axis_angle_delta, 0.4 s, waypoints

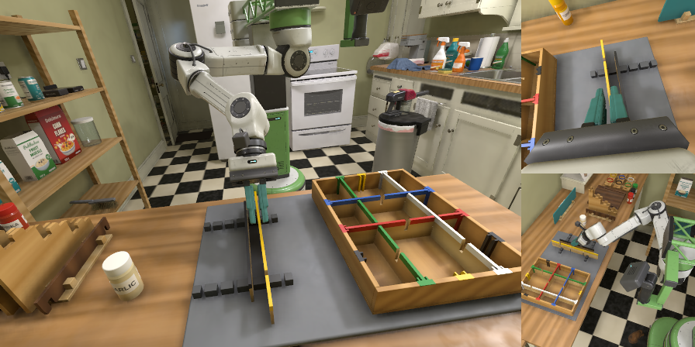R 875 -250 951, 66 -7 -75, -10 -99 1, 13. Base. Camera 1243 -296 1247, -87 14 -47, 20 98 -8

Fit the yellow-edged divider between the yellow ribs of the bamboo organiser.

position: 0.0 0.1 -4.0; rotation: 0.72 0.05 -0.69 0.2
